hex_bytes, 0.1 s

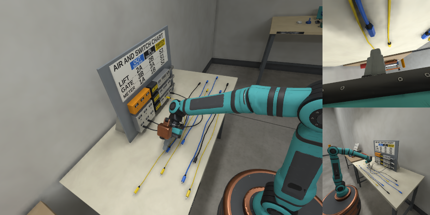R -72 703 483, -41 65 -63, 84 0 -55, 0. Camera 756, -9 65 75, 99 13 0

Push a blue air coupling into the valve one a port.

82D7FF84A800800800FFF
